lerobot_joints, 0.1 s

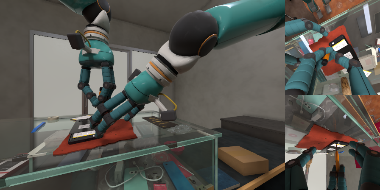R joints 113 70 -102 136 50 -41 -16, 439 -64 47, 56 46 -69, -64 77 0, 85, tips 0 -51 145, 12 51 147, -12 51 147. L joints 128 32 -102 75 -52 79 121, 468 -18 99, -1 1 -100, 49 87 0, 0, tips 0 3 144, 12 -6 147, -12 -5 146. Torso joints 484. Base. Head -22 0. Camera 191 -34 114, 92 -38 0, -38 -92 0
{"right_j1.pos": 112.9, "right_j2.pos": 70.4, "right_j3.pos": -102.1, "right_j4.pos": 135.7, "right_j5.pos": 50.0, "right_j6.pos": -40.9, "right_j7.pos": -16.0, "right_grip.pos": 68, "right_thumb_x.pos": 0.0, "right_thumb_y.pos": -51.5, "right_thumb_z.pos": 145.3, "right_index_x.pos": 11.5, "right_index_y.pos": 50.7, "right_index_z.pos": 146.7, "right_middle_x.pos": -11.5, "right_middle_y.pos": 50.8, "right_middle_z.pos": 146.8, "left_j1.pos": 128.2, "left_j2.pos": 31.6, "left_j3.pos": -102.4, "left_j4.pos": 75.5, "left_j5.pos": -51.7, "left_j6.pos": 79.4, "left_j7.pos": 120.8, "left_grip.pos": 0, "left_thumb_x.pos": 0.0, "left_thumb_y.pos": 3.4, "left_thumb_z.pos": 144.5, "left_index_x.pos": 11.5, "left_index_y.pos": -6.3, "left_index_z.pos": 146.7, "left_middle_x.pos": -11.5, "left_middle_y.pos": -4.9, "left_middle_z.pos": 145.6, "t1.pos": 484.3, "forward.pos": 0.0, "left.pos": 0.0, "turn_left.pos": 0.0, "pan.pos": -22.4, "tilt.pos": 0.0}

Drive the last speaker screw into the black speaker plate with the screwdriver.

{"right_j1.pos": 112.9, "right_j2.pos": 70.4, "right_j3.pos": -102.1, "right_j4.pos": 135.7, "right_j5.pos": 50.1, "right_j6.pos": -40.9, "right_j7.pos": -16.0, "right_grip.pos": 67, "right_thumb_x.pos": 0.0, "right_thumb_y.pos": -52.1, "right_thumb_z.pos": 145.6, "right_index_x.pos": 11.5, "right_index_y.pos": 50.7, "right_index_z.pos": 146.8, "right_middle_x.pos": -11.5, "right_middle_y.pos": 50.7, "right_middle_z.pos": 146.9, "left_j1.pos": 127.4, "left_j2.pos": 31.8, "left_j3.pos": -101.3, "left_j4.pos": 75.2, "left_j5.pos": -52.6, "left_j6.pos": 79.9, "left_j7.pos": 115.5, "left_grip.pos": 0, "left_thumb_x.pos": 0.0, "left_thumb_y.pos": 1.5, "left_thumb_z.pos": 143.6, "left_index_x.pos": 11.5, "left_index_y.pos": -4.5, "left_index_z.pos": 145.0, "left_middle_x.pos": -11.5, "left_middle_y.pos": -5.4, "left_middle_z.pos": 146.3, "t1.pos": 484.2, "forward.pos": 0.1, "left.pos": 0.0, "turn_left.pos": 0.0, "pan.pos": -22.4, "tilt.pos": 0.0}
